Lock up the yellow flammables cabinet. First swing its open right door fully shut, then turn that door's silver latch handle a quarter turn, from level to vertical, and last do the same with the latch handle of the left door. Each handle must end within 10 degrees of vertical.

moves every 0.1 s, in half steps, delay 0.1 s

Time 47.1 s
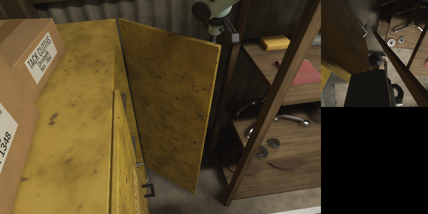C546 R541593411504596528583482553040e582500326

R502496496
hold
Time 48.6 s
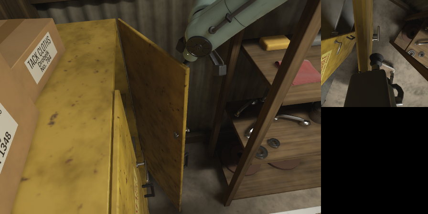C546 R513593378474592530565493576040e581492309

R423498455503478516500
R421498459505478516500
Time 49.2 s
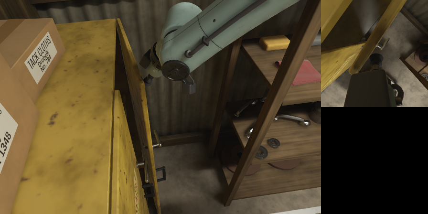C546 R487593364453585524545499589040e574496309

R461496488502490508500
R469498492
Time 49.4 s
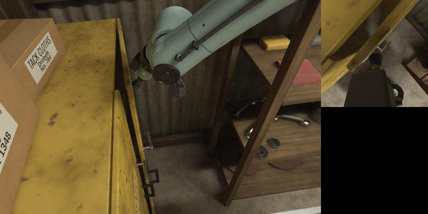C546 R481593362449583523540500592040e572497310

R474498494
R478496493
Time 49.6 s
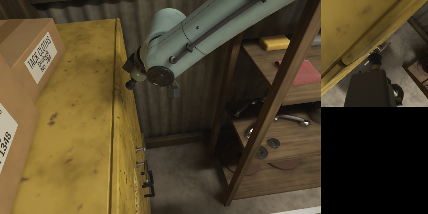C546 R478593362447582522538500592040e570499310

R488498495
hold
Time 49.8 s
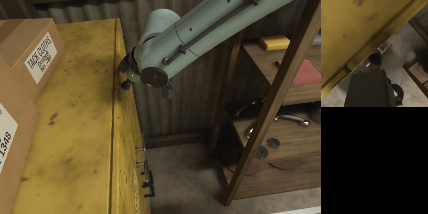C546 R475593361447582522539500592040e569500310

hold
hold
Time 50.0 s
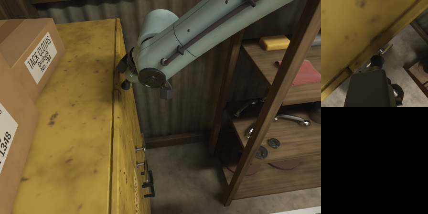C546 R474593361447582522539500592040e569500310

R522512501502496504500
R544530503502494508500
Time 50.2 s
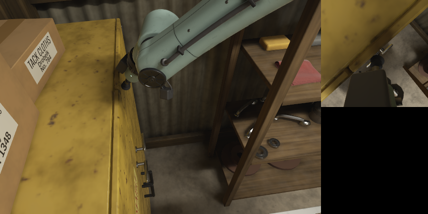C546 R475594361447582522538500592040e569500310

R554550505503492512500
R552570503505492516500
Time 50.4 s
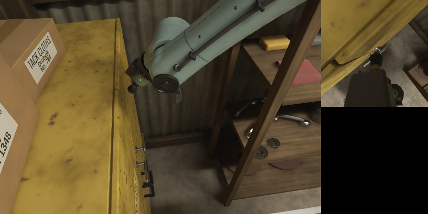C546 R480598362443579521536500593040e570499311

R540584502505492516500
R526592498505490516500
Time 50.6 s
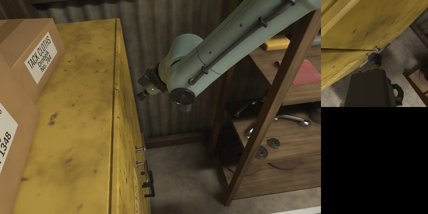C546 R485607362438576521533501595040e570500312

R518596499503490516500
R516596497503490516500
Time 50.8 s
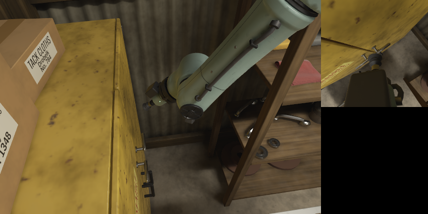C546 R488617362433571519529501596040e566505315

R514594497505490516500e458570535
R514596497505492516500
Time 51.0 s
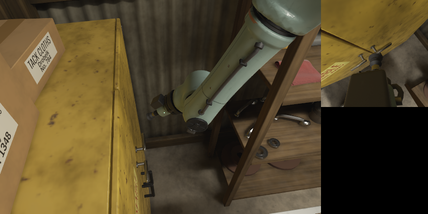C546 R489628363428567517525502597040e562512320

R514596497505492516500
R516594499505490516500
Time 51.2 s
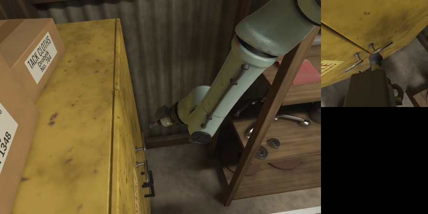C546 R490639362424563516522501598040e557520323

R514594497505490516500
R514592497505492514500
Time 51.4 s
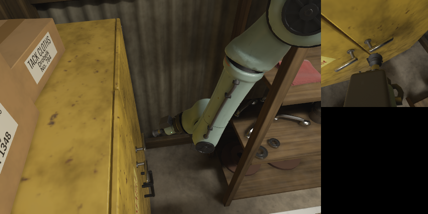C546 R492650362420558514518501598040e554530329

R512578499503492512500
R510560497503494510500e491570525
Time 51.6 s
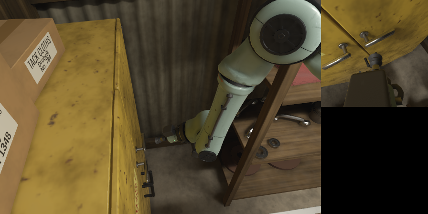C546 R493660362417554513515500599040e552540333

R508532498502498506500e493540510
R502508498e498514502
